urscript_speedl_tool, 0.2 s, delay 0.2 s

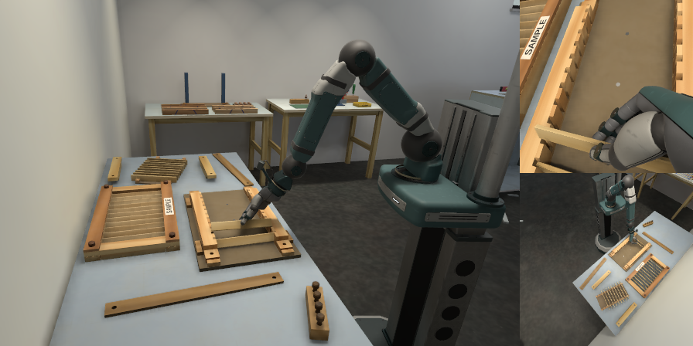R -26 555 962, -55 56 -62, -21 63 75, 2, tips 15 38 125, 21 54 126, 4 55 125. Base. Camera 617, 2 37 93, 100 -5 0

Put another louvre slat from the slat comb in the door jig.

speedl(in_tool([-0.040, 0.001, 0.046, 0.02, -0.08, 0.05]), a=5)
rq_move(255)
set_thumb([0.000, 0.000, 0.000])
set_index([0.000, 0.000, 0.000])
set_middle([0.000, 0.000, 0.000])
set_base([0.000, 0.000, 0.00])
